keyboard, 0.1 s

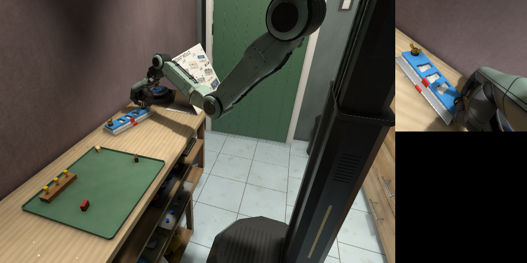R -285 533 1088, 0 100 -1, -93 0 36, 7, tips 22 38 128, 24 75 130, 8 52 89, -13 48 80. Base. Camera 585, -1 54 84, 100 2 0

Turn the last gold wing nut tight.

> e6 x1
